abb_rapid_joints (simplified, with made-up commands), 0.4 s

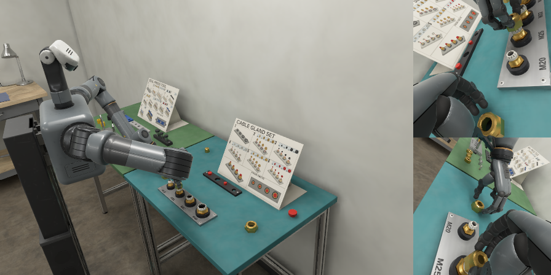R joints 64 53 -99 118 50 -25 14, 427 12 82, 2 2 -100, 17 98 2, 23, tips 18 26 123, 25 66 125, 6 66 124, -14 43 56. L joints 55 81 -111 114 -24 -14 100, 424 213 34, 0 0 -100, -79 61 0, 43, tips 17 -17 124, 26 -77 125, 6 -76 125, -13 -40 66. Torso joints 803. Base. Camera 68 -1247 959, 34 82 -45, 90 -42 -9
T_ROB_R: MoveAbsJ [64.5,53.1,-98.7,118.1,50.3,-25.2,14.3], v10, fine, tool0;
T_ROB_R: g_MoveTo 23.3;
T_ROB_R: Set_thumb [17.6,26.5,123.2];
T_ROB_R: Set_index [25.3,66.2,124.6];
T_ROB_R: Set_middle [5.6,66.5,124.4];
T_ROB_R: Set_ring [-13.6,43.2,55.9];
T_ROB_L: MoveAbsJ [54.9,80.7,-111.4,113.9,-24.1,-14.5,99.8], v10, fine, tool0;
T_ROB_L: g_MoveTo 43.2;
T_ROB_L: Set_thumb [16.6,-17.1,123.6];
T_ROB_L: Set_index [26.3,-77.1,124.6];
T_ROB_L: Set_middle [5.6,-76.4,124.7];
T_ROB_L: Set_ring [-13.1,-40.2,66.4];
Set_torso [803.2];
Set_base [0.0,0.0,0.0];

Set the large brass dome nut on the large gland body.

T_ROB_R: MoveAbsJ [62.3,52.0,-98.6,116.1,48.1,-24.3,14.2], v40, fine, tool0;
T_ROB_R: g_MoveTo 8.6;
T_ROB_R: Set_thumb [19.4,40.4,119.4];
T_ROB_R: Set_index [24.3,58.2,122.5];
T_ROB_R: Set_middle [5.6,59.9,122.1];
T_ROB_R: Set_ring [-13.4,42.7,56.3];
T_ROB_L: MoveAbsJ [52.8,79.7,-109.7,112.3,-25.3,-14.3,100.4], v30, fine, tool0;
T_ROB_L: g_MoveTo 42.7;
T_ROB_L: Set_thumb [16.8,-17.1,123.7];
T_ROB_L: Set_index [26.2,-76.9,124.3];
T_ROB_L: Set_middle [5.6,-76.7,124.8];
T_ROB_L: Set_ring [-13.1,-40.2,66.5];
